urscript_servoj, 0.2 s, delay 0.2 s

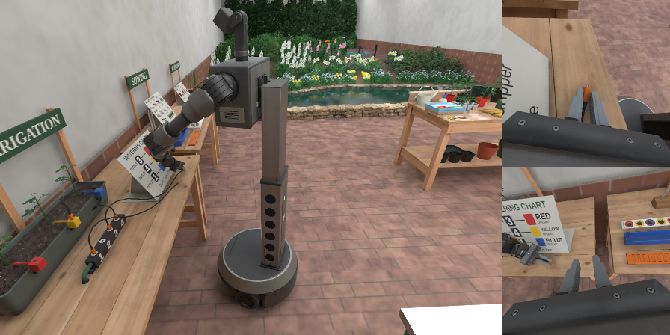R joints 45 71 -53 129 -45 -27 -85, 503 -312 322, 63 37 -69, 51 -86 0, 24. L joints 52 13 -98 60 -27 12 37, 502 -25 31, -1 -71 -70, -100 3 -3, 13. Torso joints 917. Base. Camera -389 1220 831, 28 -83 -48, -95 -30 -3
servoj([0.7781, 1.2392, -0.9265, 2.2580, -0.7866, -0.4780, -1.4778]) # right
rq_move(200) # right
servoj([0.9160, 0.2295, -1.7084, 1.0520, -0.4747, 0.2104, 0.6482]) # left
rq_move(224) # left
set_torso([0.917])
set_base([0.000, 0.000, 0.0000])

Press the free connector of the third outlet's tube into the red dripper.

servoj([0.7764, 1.2392, -0.9268, 2.2571, -0.7846, -0.4784, -1.4797]) # right
servoj([0.9190, 0.4488, -1.7244, 1.4315, -0.2631, -0.0491, 0.5063]) # left
rq_move(255) # left
set_base([0.000, 0.000, 0.0004])
